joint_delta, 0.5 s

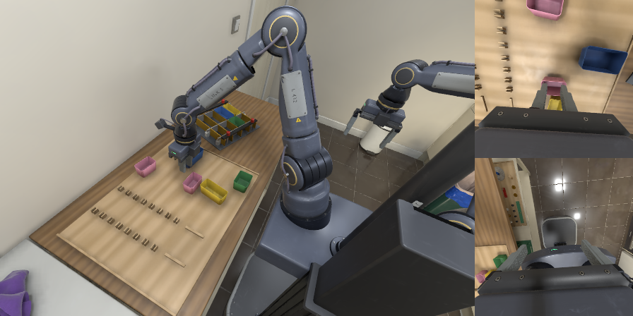R joints -43 25 12 99 -17 74 62, 304 52 284, 0 0 -100, 0 -100 0, 110. L joints 52 14 -57 111 24 44 -32, -2 562 115, 0 0 -100, 100 -2 0, 26. Torso joints 573. Base. Camera -434 252 695, 68 21 -70, 43 -89 15

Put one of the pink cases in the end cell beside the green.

L515510516528525467475500 B500500500
